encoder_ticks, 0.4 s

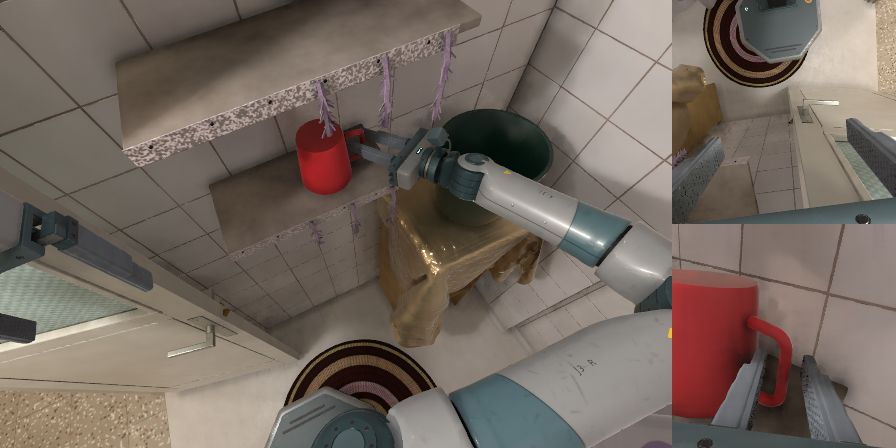R joints 48 99 -59 112 16 14 -107, 605 -494 316, 87 47 -15, 48 -88 0, 36. L joints 136 14 -82 102 -42 97 -86, 362 -24 502, 0 0 -100, 0 100 0, 128. Torso joints 860. Camera 139 -286 824, 49 -12 -86, -41 -91 -10
2596,3174,1372,3327,2227,2207,832,36,3596,2207,1112,3209,1570,3146,1072,128,860

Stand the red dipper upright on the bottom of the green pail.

2594,3173,1374,3326,2225,2207,834,24,3596,2207,1112,3209,1570,3147,1072,128,860
